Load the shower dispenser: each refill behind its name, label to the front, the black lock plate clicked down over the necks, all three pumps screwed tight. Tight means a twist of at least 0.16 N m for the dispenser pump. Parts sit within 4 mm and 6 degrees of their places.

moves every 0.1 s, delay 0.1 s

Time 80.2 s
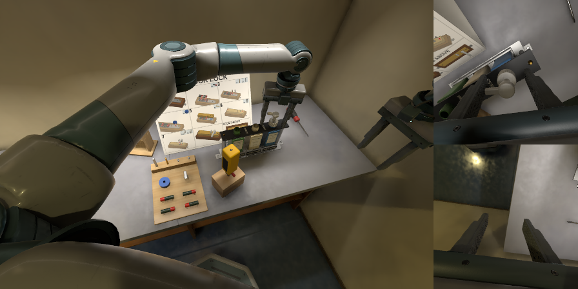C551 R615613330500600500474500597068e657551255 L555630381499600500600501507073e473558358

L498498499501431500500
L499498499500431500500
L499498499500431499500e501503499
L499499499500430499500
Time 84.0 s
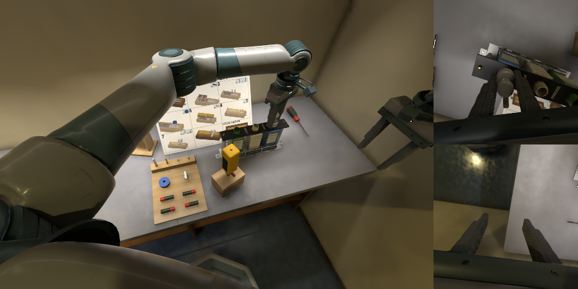C551 R615613330500600500474500597068e657551255 L555630381501600501415501448033e472561358

L498500499499570501500e505496499
L497500498500570501500
L497500498500570501500
L497500498500570501500
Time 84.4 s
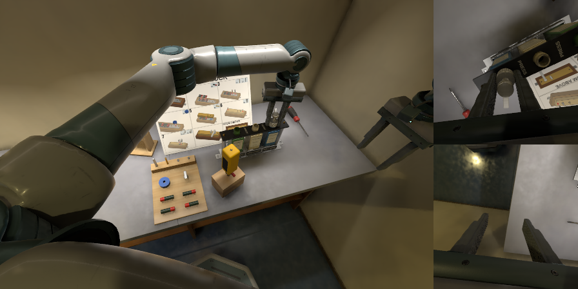C551 R615613329500600500474500597068e657550255 L555629381501600501404501527033e472559358

L497500498500570501500e507498499
L497500498500570501500
L497500499500570501500
L496500499500570501500
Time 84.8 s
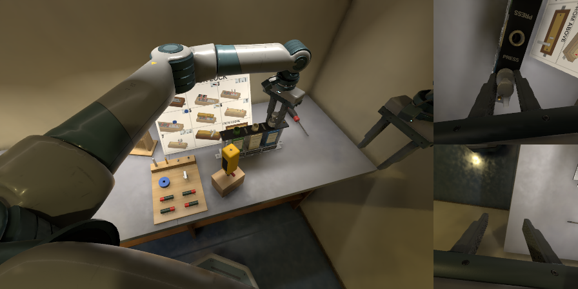C551 R615613329500600500474500597068e657550255 L555630381501600500455500589033e472559358

L496500499500570501500e507498499
L496500499500570501500e507497499
L496500500500567502500e507497498
L496500500500554501500e507499499
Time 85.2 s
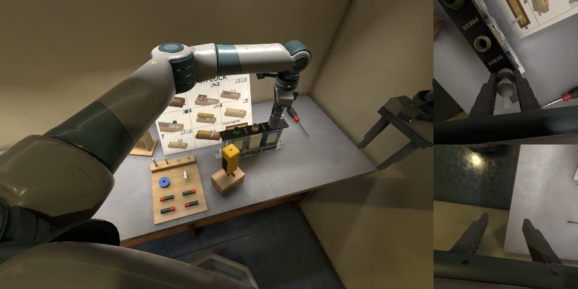C551 R615613330500600500474500597068e657551256 L555630381501600500535500594033e472558358

L496500500500540501500
L497500499500529501500
L497500499500525501500
L497500499500523501500
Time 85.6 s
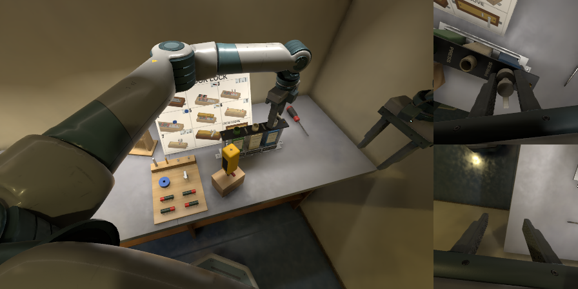C551 R615613330500600500474500597068e657550256 L555630381500600500575500566033e472557358

L497500499500523501500
L497500500500523501500
L497500500500523501500
L497500500500523501500
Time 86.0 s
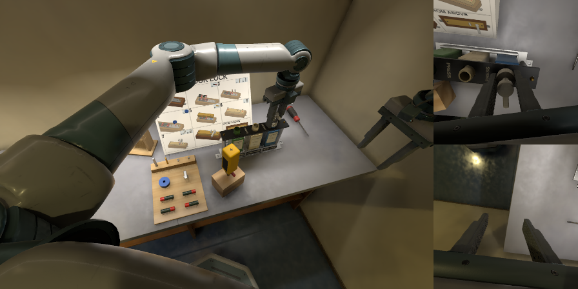C551 R615613330500600500474500597068e657550256 L555630381500600500590500543033e472558358

L497500499500523501500
L497500499500523501500
L497500499500525501500e507497499
L497500499500538501500
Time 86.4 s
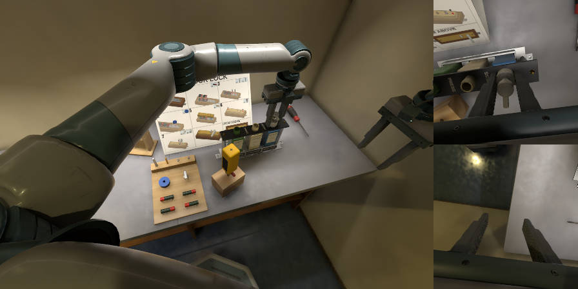C551 R615613330500600500474500597068e657550255 L555630381500600500599500517033e472557358

L497500499500553501500
L497500500500564501500
L497500500500568501500e505500498
L497500500500569501500
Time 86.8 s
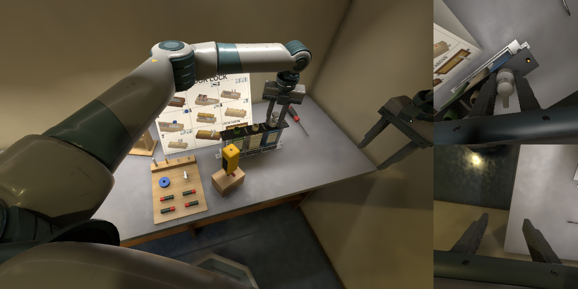C551 R615613330500600500474500597068e657550255 L555630381500600500590500457033e472557358

L497500499501566501500
L498499499501547501500
hold
L498499500500509501500
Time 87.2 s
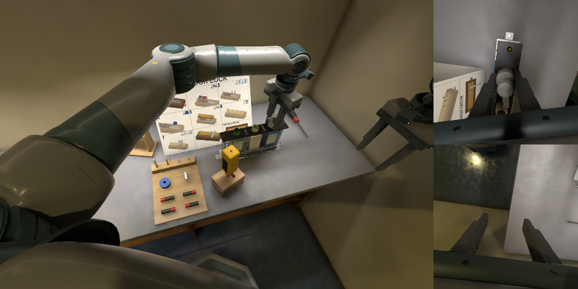C551 R615615330500600500474500597068e657551255 L555632381500600501543501410033e472558358

hold
hold
hold
L498499499500500501540
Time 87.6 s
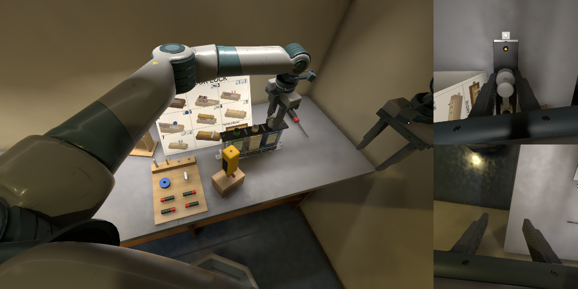C551 R615615330500600500474500597068e657551255 L555632381500600501539501408033e473559358

hold
hold
hold
L499499499501487500500
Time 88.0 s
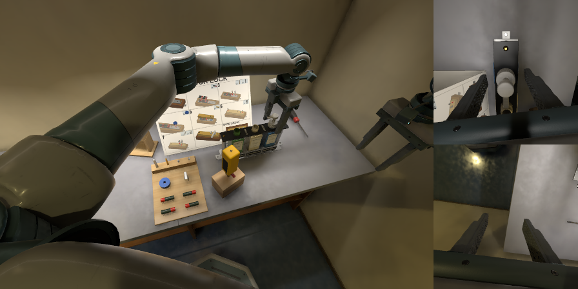C551 R615615330500600500474500597068e657551255 L555632381499600500539501408073e473558358

L499499499501465499500
L499499499500446499500
L498499500500435499500e502504499
L498499499500431500500
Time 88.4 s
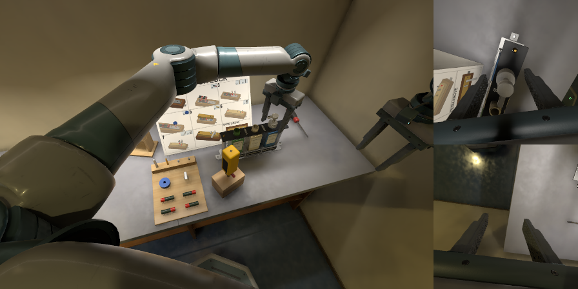C551 R615615330500600500474500597068e657551255 L555632381499600500580501440073e473560358

L498499499500430500500
L499499498500430500500e505501499
L499499499500430500500
L499499499501430500500
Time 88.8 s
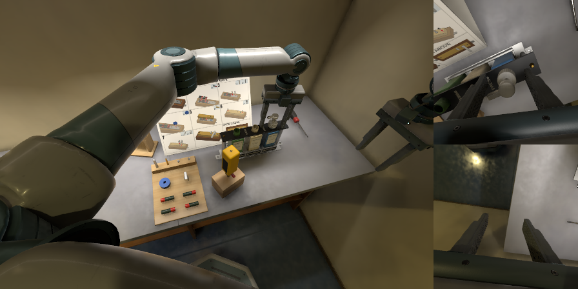C551 R615615329500600500474500597068e657551255 L555632381499600500598501518073e473560358

L499499499501430500500
L498499499501430500500
L498499499500430500500e502505498
L498499499500430500500
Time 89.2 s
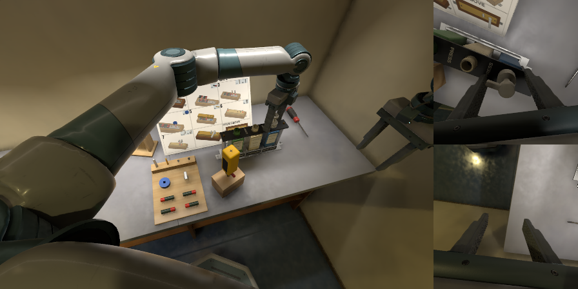C551 R615614330500600500474500597068e657551255 L555632381499600500553500585073e473561358

L499499500500430499500e501503499
L499499499500430499500
L499499499500430500500
L499499499500430500500e504503499
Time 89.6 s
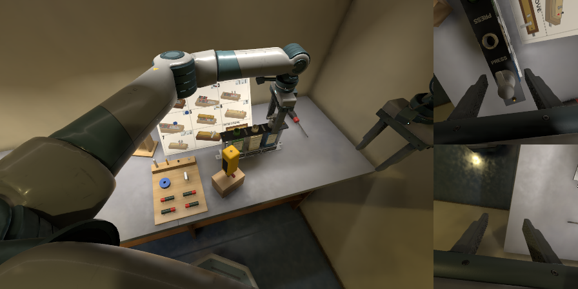C551 R615615330500600500474500597068e657551255 L555632381500600500474500596073e473563358

L499499499500430500500
L499499499501430500500
L498499499500430500500
L498499499500430500500e503505498
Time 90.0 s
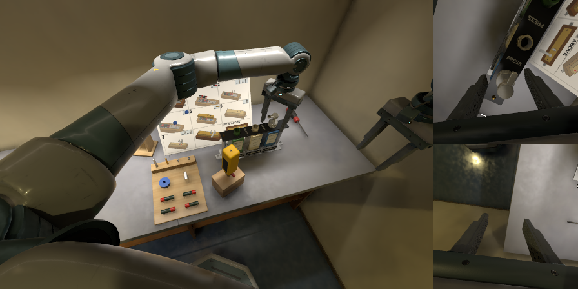C551 R615614329500600500474500597068e657551255 L555631381500600500411500546073e473564358

L498499499500430499500
L499499500501430499500
L499499499501431500500
L499499499500430500500e505504498
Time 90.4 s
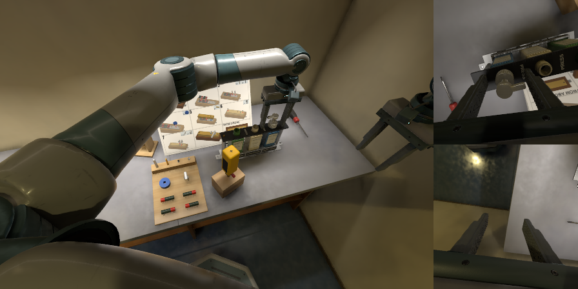C551 R615615330500600500474500597068e658551255 L555632381500600501406500466073e473566357

L499499499500430500500
L498499500501430499500
L498499499501430499500
L498499499500443499500
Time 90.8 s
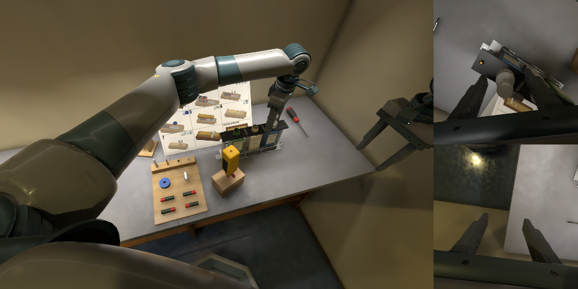C551 R615615330500600500474500597068e657551255 L555632381500600501462501408073e473568357

L498499499500464500500
hold
hold
L499498499500499500460
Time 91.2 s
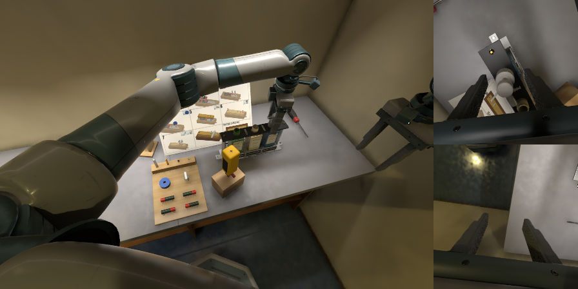C551 R615615330500600500474500597068e657551255 L555632381499600501493501400073e473570356

L499499499500500500460
L499499499500501500460
L499499499500501500481
hold
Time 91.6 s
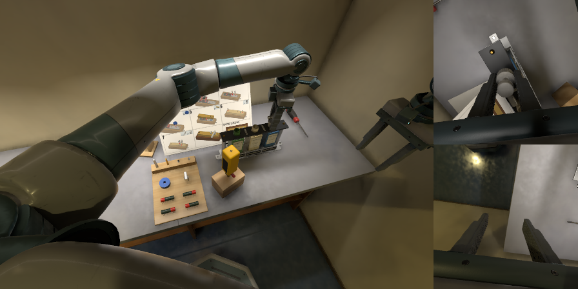C551 R615615330500600500474500597068e657551255 L555632381499600501492500400033e474570356

hold
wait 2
L499499499500522499500e501495501
L499499499500544500500
L498499499500560500500
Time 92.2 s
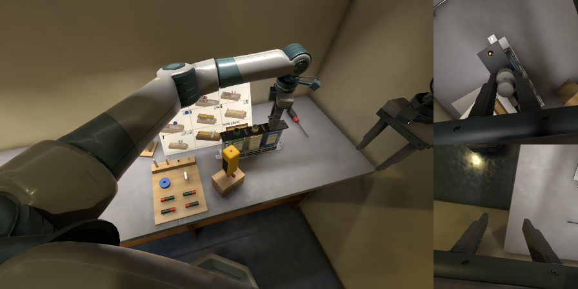C551 R615615329500600500474500597068e657551255 L555632381499600501471500404033e473568357

L498499499500565500500
L498499499499566500500e501495500
L498499499499567500500
L498499499499567500500
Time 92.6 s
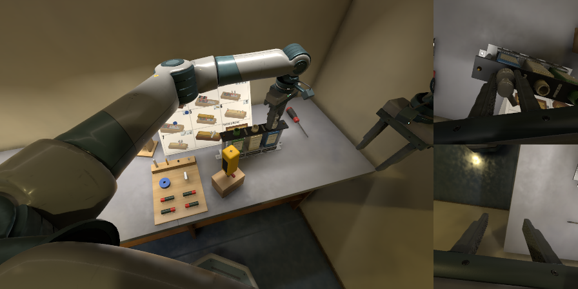C551 R615615329500600500474500597068e657551255 L555632381500600501413501452033e472567357

L498499498499567501500e504493500
L498499498500567501500
L498499498500567501500
L497499499500567501500
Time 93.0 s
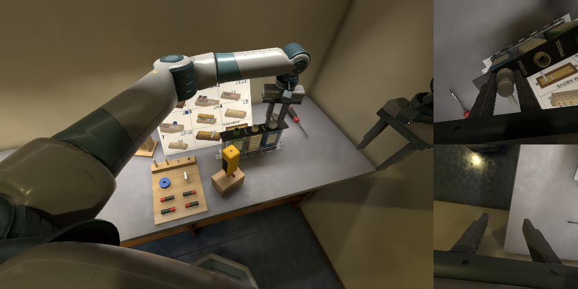C551 R615614329500600500474500597068e657551255 L555632381501600501404501528033e472564358

L497499499499567501500e505495499
L497499499499567501500
L497499499500567501500
L496499499500567501500
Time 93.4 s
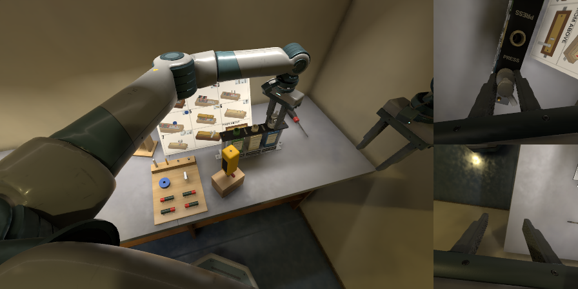C551 R615614329500600500474500597068e657551255 L555632381500600500453500588033e472563358

L496499499500567501500e504496499
L496499499500567501500e504496499
L496499499500567501500e504496499
L496499499500566501500e504497499
